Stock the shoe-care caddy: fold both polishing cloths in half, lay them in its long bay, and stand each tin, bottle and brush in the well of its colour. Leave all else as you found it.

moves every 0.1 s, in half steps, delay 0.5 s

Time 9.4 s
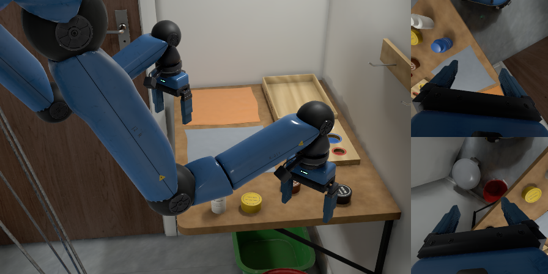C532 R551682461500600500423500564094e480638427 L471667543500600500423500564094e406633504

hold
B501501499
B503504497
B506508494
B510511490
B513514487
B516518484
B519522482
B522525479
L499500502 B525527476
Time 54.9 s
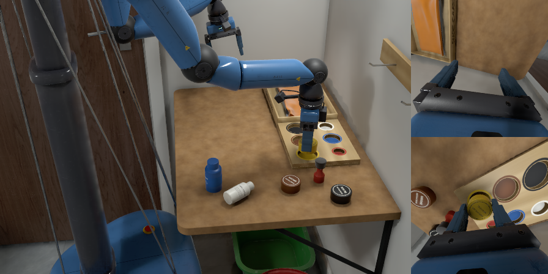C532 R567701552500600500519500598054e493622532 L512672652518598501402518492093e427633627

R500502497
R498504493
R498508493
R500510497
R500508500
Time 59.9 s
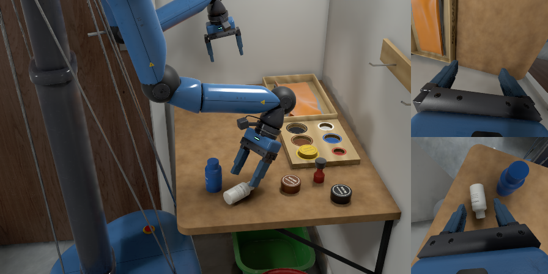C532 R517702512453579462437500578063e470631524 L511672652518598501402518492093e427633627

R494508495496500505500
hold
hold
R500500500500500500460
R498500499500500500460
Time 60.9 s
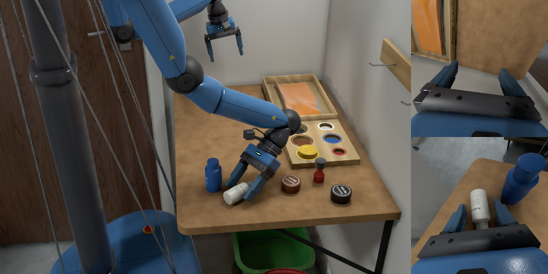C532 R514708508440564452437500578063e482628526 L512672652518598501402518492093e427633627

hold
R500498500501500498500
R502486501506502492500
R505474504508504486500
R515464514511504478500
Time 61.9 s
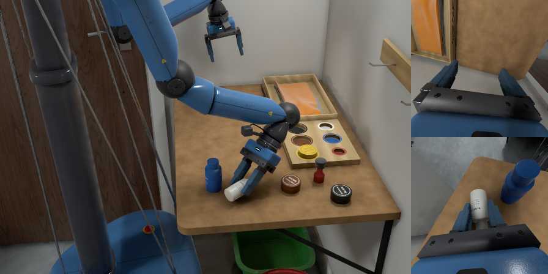C532 R516703509447573457439502579037e473630524 L512672652518598501402518492093e427633627

R551476548518506469500
R555480556518506469500
R561486565518506469500
R565492573518506469500
R570496580518506469500
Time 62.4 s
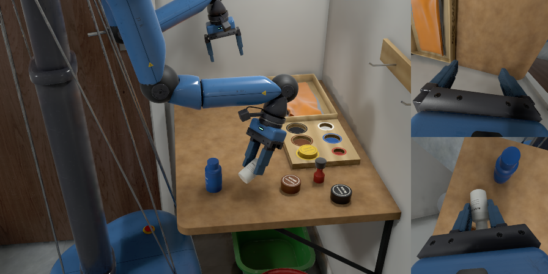C532 R527694519470592474444505583037e466632523 L512672652518598501402518492093e427633627

R571496583518504469500
R572496584518504469500
R572496584518506469500
R572496584518506469500
R571494583520506467500
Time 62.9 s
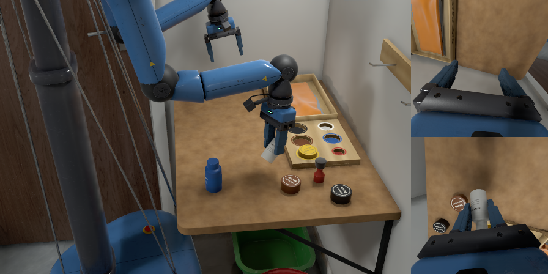C532 R544691538497600491451506587037e468632525 L512672652518598501402518492093e427633627

R571494583520506467500
R572494581518504469500
R572492581517504468500
R571494583517506468500
R567506577517506470500
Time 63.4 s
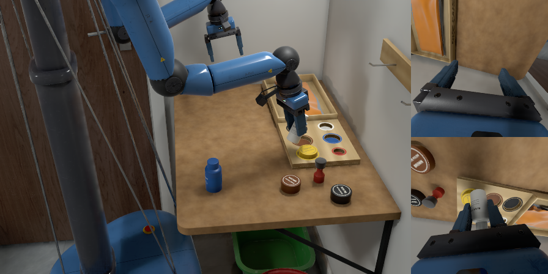C532 R564690561526596508457505590037e473630529 L512672652518598501402518492093e427633627

R558520566515504474500
R535534541510502483500
R511538516
R500524503
hold
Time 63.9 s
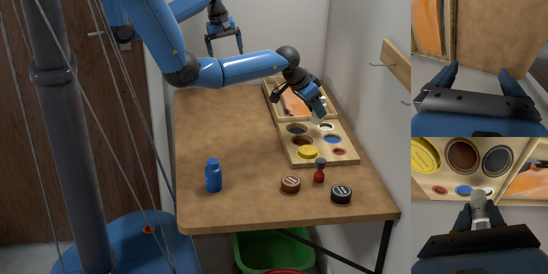C532 R584690583553582520463501593037e482626537 L512672652518598501402518492093e427633627

hold
hold
R501500498
R504502498
R507504498
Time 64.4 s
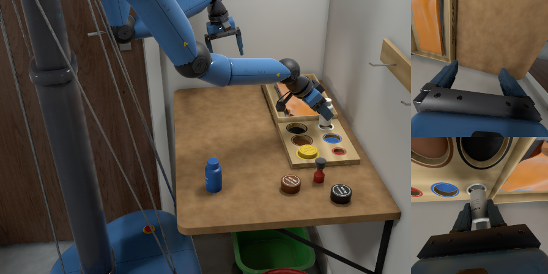C532 R588696589560577523464499593037e487624540 L512672652518598501402518492093e427633627

R504508498
R501510498
R498510499
R498510499
R500510500
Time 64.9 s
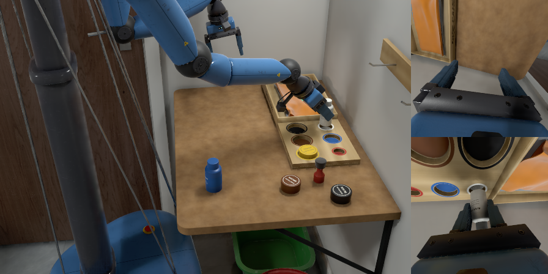C532 R589697589559577523464500593037e488623541 L512672652518598501402518492093e427633627

R500510500
R500510500
R500508500
R498504499
R497502500
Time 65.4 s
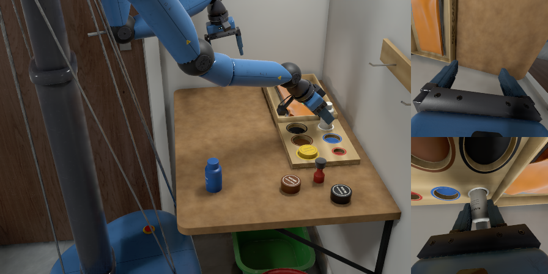C532 R589700589559577523464500593037e489622541 L512672652518598501402518492093e427633627

hold
R500498500
hold
hold
R500500500501500498510
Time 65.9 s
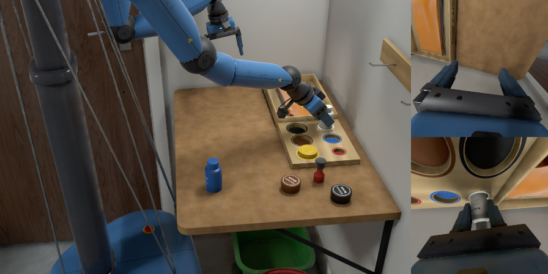C532 R589702589559577523464500593037e490622542 L512672652518598501402518492093e427633627

R500500500501500498509
hold
hold
hold
hold
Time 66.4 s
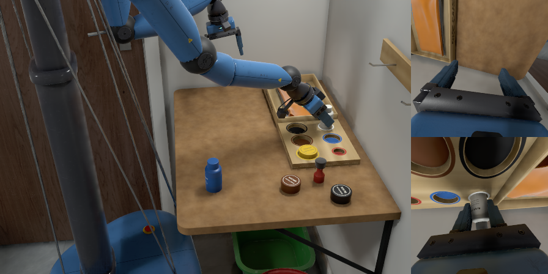C532 R589702589560577524464499593037e490622542 L512672652518598501402518492093e427633627

R500486500
R500462500
R495436496
R489412492499502502500
R470416477499508504503
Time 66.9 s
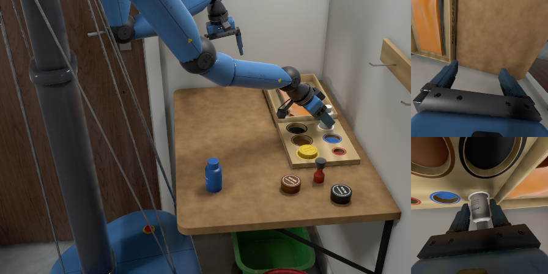C532 R589702589560576524464499593046e490622542 L512672652518598501402518492093e427633627

R444438458500514507500
R424466441500520510505
R415488434500522510500
R413500433500522510500
R413504430500524510500
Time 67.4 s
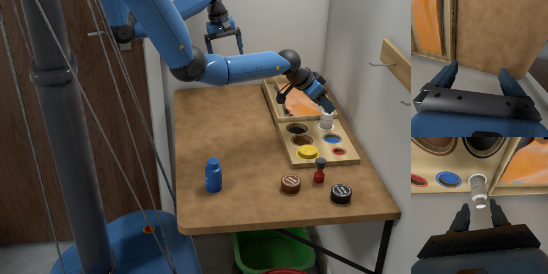C532 R586684586559577522466499594046e481627537 L512672652518598501402518492093e427633627

R411504431499524512505
R411504431499522512500
R411504431500522513500
R411506431502524511500
R410506430500524510504
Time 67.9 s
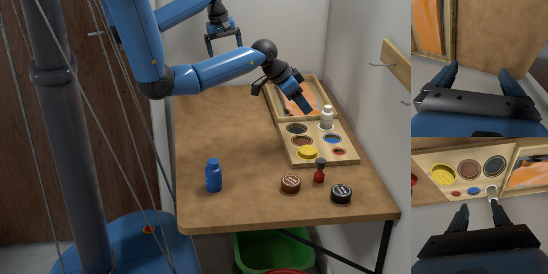C532 R563680569555583511486496599051e459633526 L512672652518598501402518492093e427633627

R410504430499522512500
R411502431499522512500
R410502433499524512500
R410504433499524512505
R410504433499522512500
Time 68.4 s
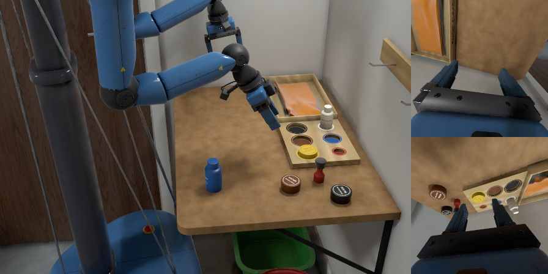C532 R538681550547588500508495600060e438632515 L512672652518598501402518492093e427633627

R412502434500522510500
R412502434500522510500
R428510446500518510503
R453522465500512507500
R478524483499506504500
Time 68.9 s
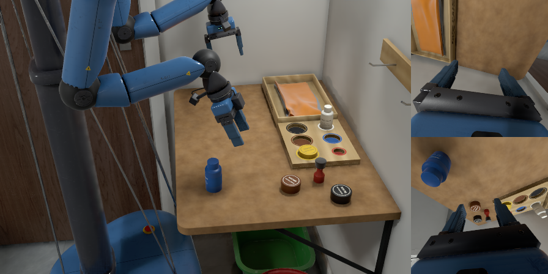C532 R514681531537593491529498596065e417626509 L512672652518598501402518492093e427633627

R492514494499502502500
hold
hold
hold
R502518504
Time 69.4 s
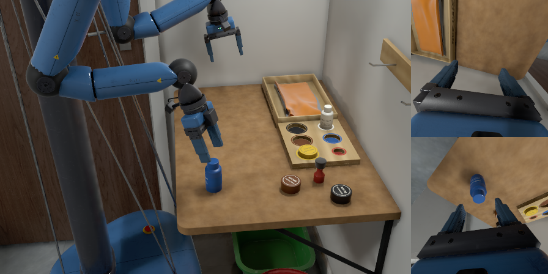C532 R497685519528595487542500591068e403619513 L511672652518598501402518492093e427633627

R504540505
R503554502
R502558501
R500552500
R500540500
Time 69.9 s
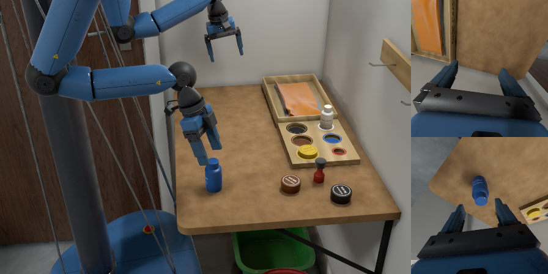C532 R497687519528595486543500590068e403619512 L511672652518598501402518492093e427633627

R500520500
R500504500
hold
R500500500500502500460
R500500500500502500460
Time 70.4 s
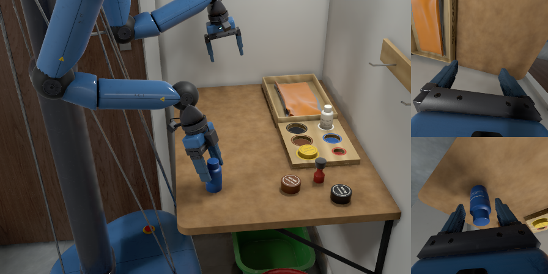C532 R498701519528595486543500590068e406621512 L512672652518598501402518492093e427633627

R500500500500500500460
hold
R497500500500500500460
R497500500500500500460
R500496500502500501490
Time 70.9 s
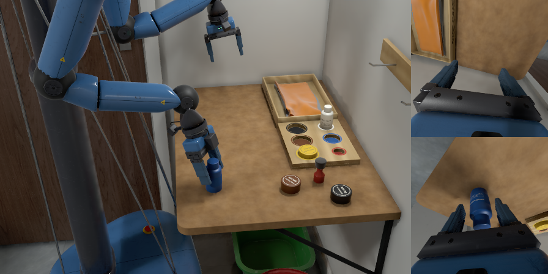C532 R498702519528595486543500590068e407622512 L512672652518598501402518492093e427633627

R502474501502500501490
R511454506500498500490
R539454521500494500500
R571464538500488500500
R591476548500486500500
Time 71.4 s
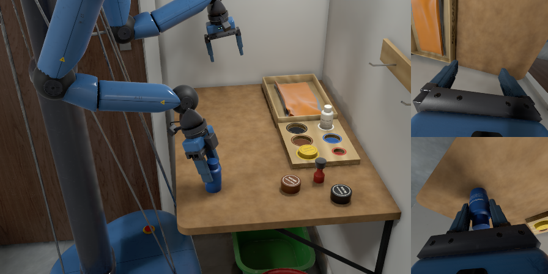C532 R497702519528595487543500590045e406621513 L512672652518598501402518492093e427633627

R596486552500484500500
R598490553500484500500
R596490552500486500500
R593488552500484500500
R593488552501484498500
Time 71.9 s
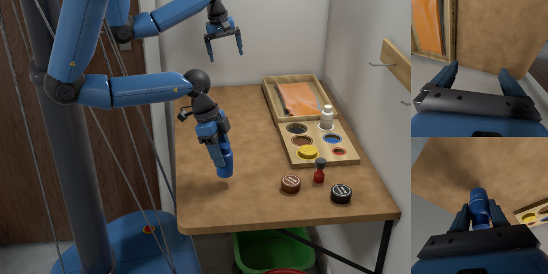C532 R511692527529595489536500593045e418627512 L511672652518598501402518492093e427633627

R595488551501484498500
R595488551500484500500
R595488551500484500500
R593488552501486498500
R593488552501486498500
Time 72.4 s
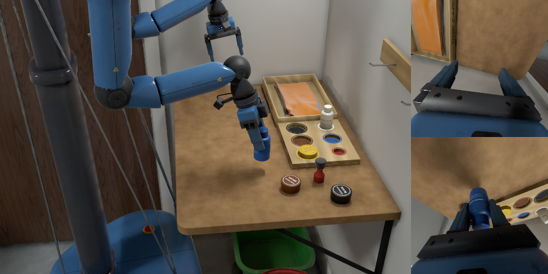C532 R538689542530595493522500598045e445633519 L512672652518598501402518492093e427633627

R593488552500484500500
R593488552500484500500
R592492551501484498500
R585510546501486498500
R571532538501488498500
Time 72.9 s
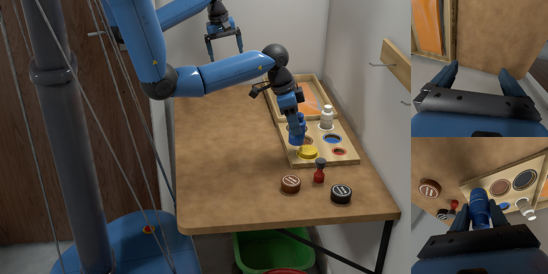C532 R564687556531595498507500600045e471631529 L512672652518598501402518492093e427633627

R542542521
R512542507
R498526499
R497508498500500500500
hold
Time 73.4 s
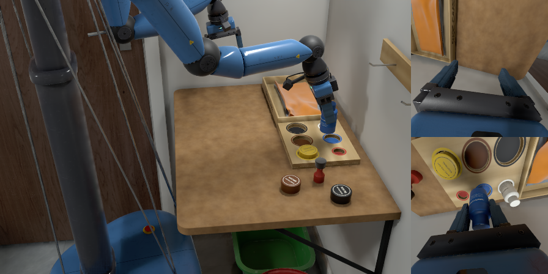C532 R589689569531595502493500600045e497618540 L512672652518598501402518492093e427633627

hold
hold
R500502503
R499504504
R499506504
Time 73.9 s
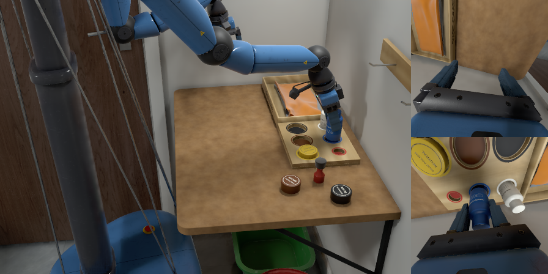C532 R590695570531595502492500600045e501616541 L511672652518598501402518492093e427633627

R499508502
R500508500
R500510500
R500510500
R500510500
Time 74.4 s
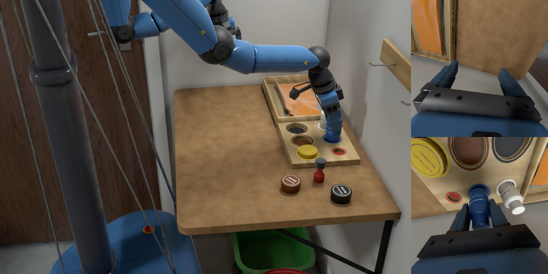C532 R590696571531595502492500600045e502615542 L512672652518598501402518492093e427633627

R500508500
R498504499
hold
hold
hold
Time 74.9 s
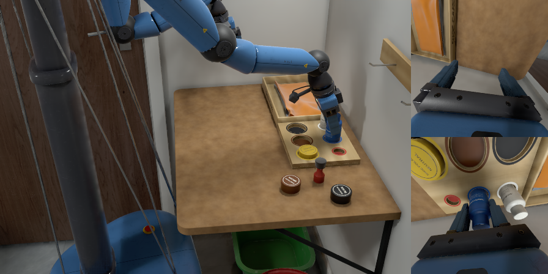C532 R590699571531595502492500600045e503614542 L512672652518598501402518492093e427633627

R500502500500500500510
R500502500500500500509
hold
hold
hold
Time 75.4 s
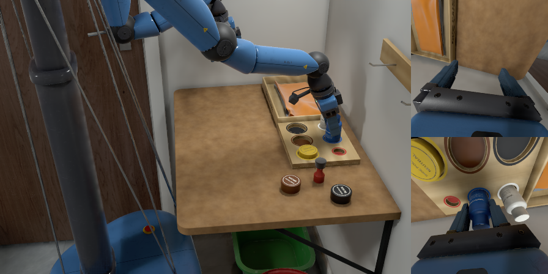C532 R590700571531595502492500600045e503614542 L512672652518598501402518492093e427633627

hold
R500488500
R500466500
R497442498
R494420491
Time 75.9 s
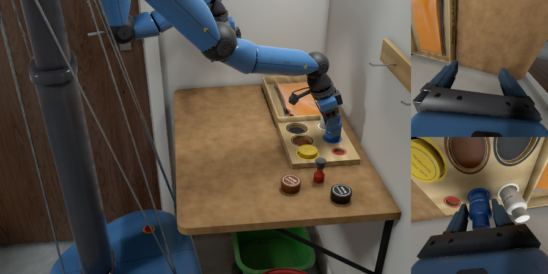C532 R590700571531595502492500600054e503613542 L512672652518598501402518492093e427633627

R489420472
R477444440
R467476418
R464502408
R462516404
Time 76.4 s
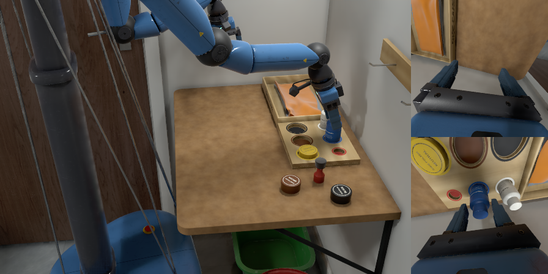C532 R590688570531595502492500600054e498618540 L512672652518598501402518492093e427633627

R461520406
R461522409
R464522411
R470524423
R481530451
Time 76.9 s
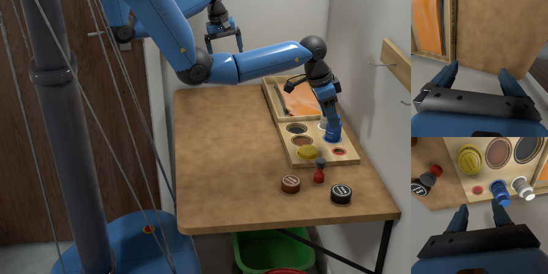C532 R581682549531595503492500600054e485626529 L512672652518598501402518492093e427633627

R490528477
hold
hold
R500500500
hold
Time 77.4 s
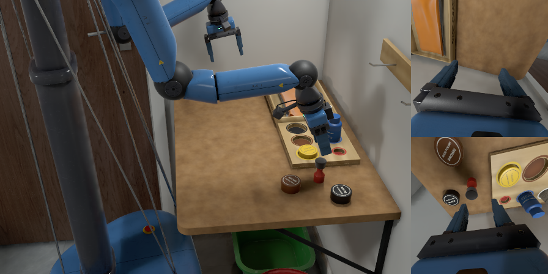C532 R573689527531595503492500600054e475630522 L511672652518598501402518492093e427633627

R498508496
R494526491
R494542488499500502500
R498544493
R500534500
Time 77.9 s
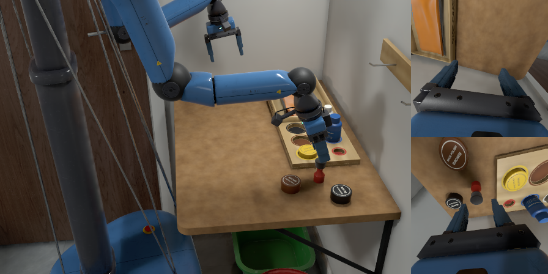C532 R572691527531595502492500600054e474630522 L512672652518598501402518492093e427633627

R499516502
hold
hold
R500498500500500500460
R500500500500500500460
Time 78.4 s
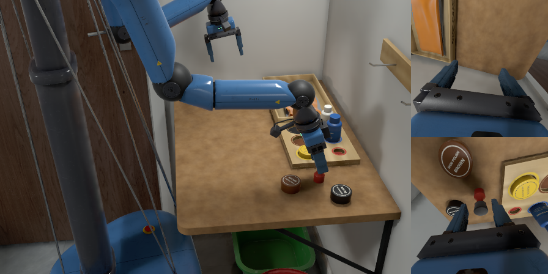C532 R572701525530595502492500600054e475630522 L512672652518598501402518492093e427633627

R500500500500500500460
hold
hold
hold
hold
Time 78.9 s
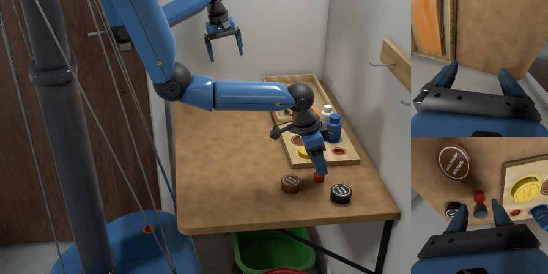C532 R571701525530595502492500600054e475630522 L512672652518598501402518492093e427633627

R500500500500500500460
hold
hold
R500490500
R500470500
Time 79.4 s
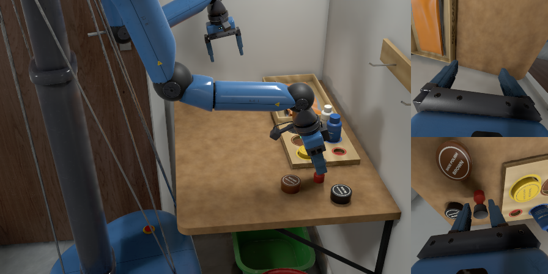C532 R571701525530595502492500600030e475630522 L512672652518598501402518492093e427633627

R512458514
R531460543
R547468565
R555484576
R559494579
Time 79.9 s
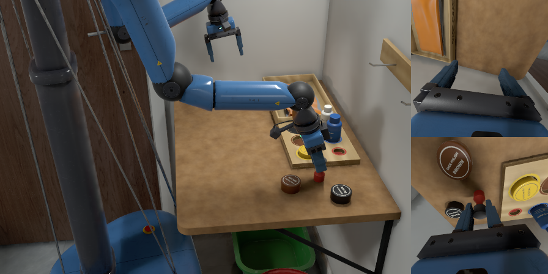C532 R572698525530595502492500600030e475630522 L512672652518598501402518492093e427633627

R557496580
R547502567
R529514542
R513518520
hold
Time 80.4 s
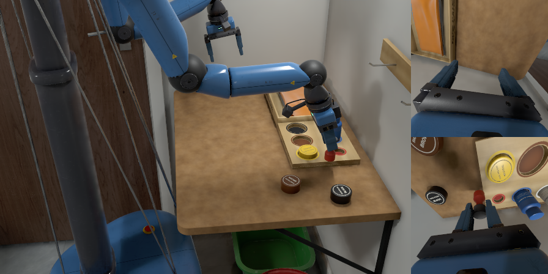C532 R584691542530595502492501600030e488625528 L512672652518598501402518492093e427633627

hold
R498500499
hold
hold
R499502502
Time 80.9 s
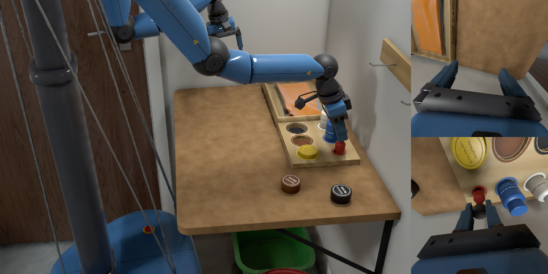C532 R592694553530595502492501600030e498619533 L512672652518598501402518492093e427633627

R499506502
R500508500
R500510500
R498512499
R500510500
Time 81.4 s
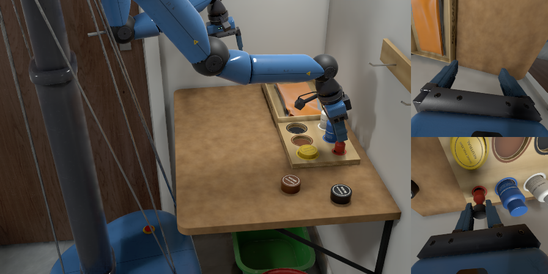C532 R591695553530595502492500600030e498619533 L512672652518598501402518492093e427633627

R500510500
R500510500
R500508500
hold
hold
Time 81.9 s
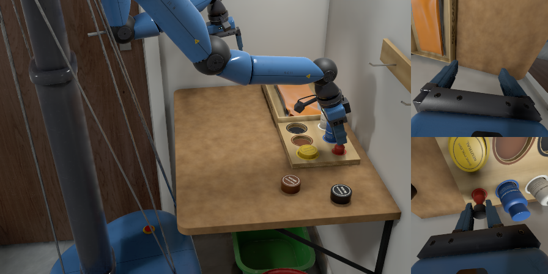C532 R591698553530595502492500600030e499618533 L512672652518598501402518492093e427633627

hold
R500502500500500500510
R500502500500500500508
hold
hold
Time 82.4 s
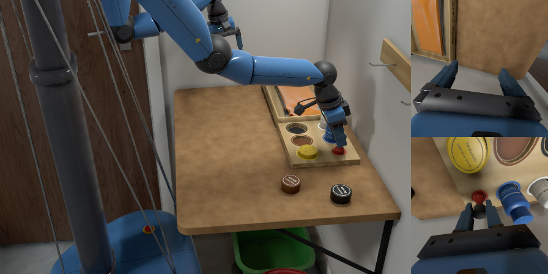C532 R591699553531595502492501600030e500618533 L511672652518598501402518492093e427633627

R500498500
R498482499
R498462499500498500506
R495454476500492503500
R489458447498484506515
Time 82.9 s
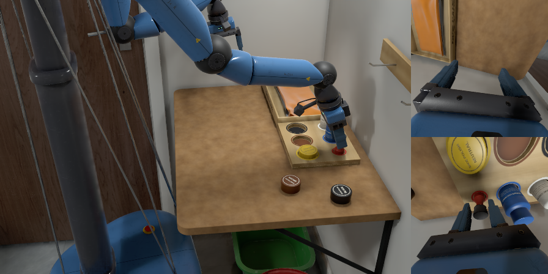C532 R591699553531595502492501600038e500618533 L512672652518598501402518492093e427633627

R485476424498478506500
R481500411498472509523
R481512406497470510500
R481514406496472509509
R481514406496472509500
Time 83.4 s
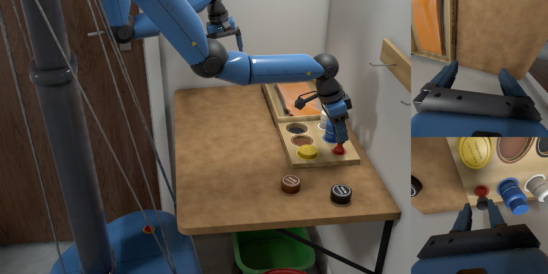C532 R590690547529596503486501599038e496621530 L512672652518598501402518492093e427633627

R481514406496470509507
R481520411497472508500
R483530420497476508500
R489536447498484506500
R495538476
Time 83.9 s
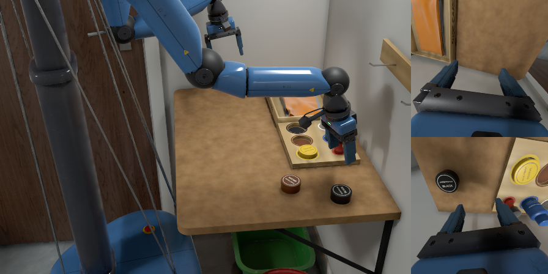C532 R585692521519598507460501591070e495622520 L512672652518598501402518492093e427633627

R499526494
hold
hold
hold
R502512501
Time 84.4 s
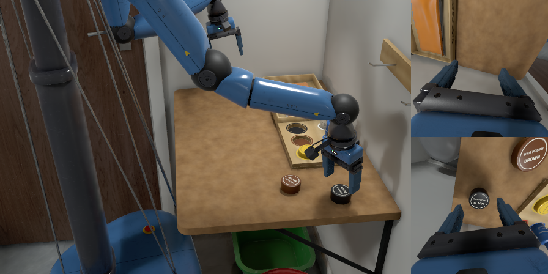C532 R582701504511599509443499582077e500618512 L512672652518598501402518492093e427633627

R505526504497498500500
R505528504
R500522503
R499512502
hold
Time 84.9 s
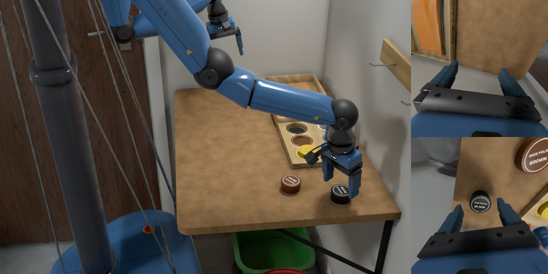C532 R582703504512599508444500583077e501618512 L511672652518598501402518492093e427633627

hold
R500498497500502500460
R501500498500502500460
R500500500500500500460
hold
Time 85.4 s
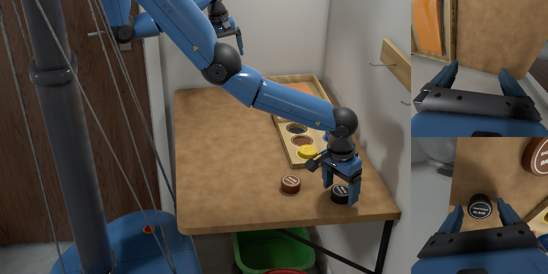C532 R582708505511599507443500582077e504615512 L512672652518598501402518492093e427633627

hold
R500498500500500500460
R500498500500500500490
R500498500500500500490
R500496500500500500490
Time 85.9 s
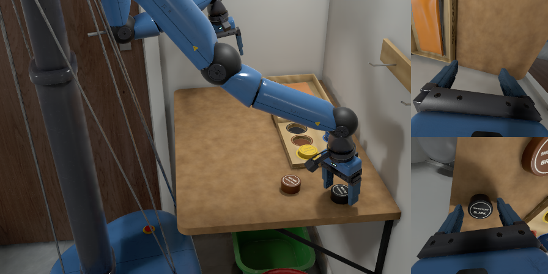C532 R582708505511599507443500582062e504615512 L512672652518598501402518492093e427633627

R500478500
R499458504500498500500
R492444527500492500500
R486442552500486500500
R483462577500480500500
